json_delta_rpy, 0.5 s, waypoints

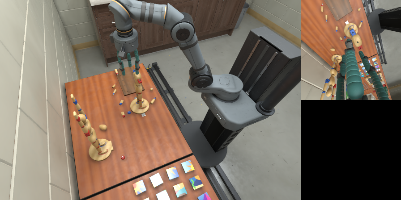R 525 -214 341, -1 -1 -100, -97 -25 1, 60. Base. Camera 668 411 920, -23 -56 -79, -93 37 0

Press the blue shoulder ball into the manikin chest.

{"arm": {"position": {"x": 39.9, "y": 18.1, "z": -164.5}, "rotation": {"roll": 0.4, "pitch": -0.7, "yaw": 13.7}}}
